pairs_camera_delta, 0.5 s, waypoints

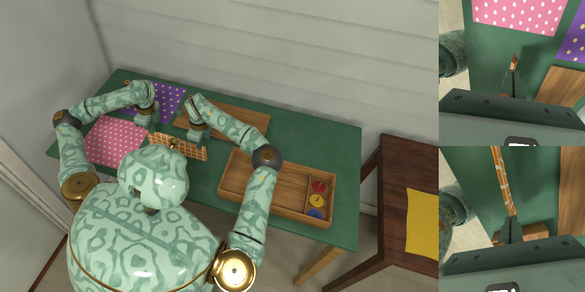R -77 -3 1102, -3 60 80, 35 -74 57, 2. L -271 -63 1141, -2 59 80, 34 -75 56, 2. Base. Camera 1035, 3 -60 -80

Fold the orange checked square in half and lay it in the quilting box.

R: position x=+1 y=-26 z=-37 grip=-2 | L: position x=+1 y=-27 z=-36 rotation rx=-0.5 ry=-0.1 rz=+0.1 grip=-2 | base forward=+0 left=+0 turn_left=+0.0
